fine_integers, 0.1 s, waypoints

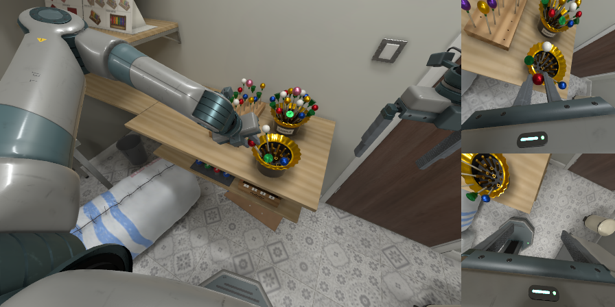R 505 -282 325, 0 0 -100, 0 -100 0, 128. L 561 68 225, 54 -30 -79, 16 -88 44, 29. Base. Camera 132 21 644, 64 19 -75, 28 -96 0
50480,-28176,32522,-31388,5,-30,12800,56113,6823,22544,26170,3949,7210,2853,0,0,0

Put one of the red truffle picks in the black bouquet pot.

50382,-28165,32584,-31427,-1,17,12800,56598,6244,21059,26112,4020,7271,2744,32,-3,-2
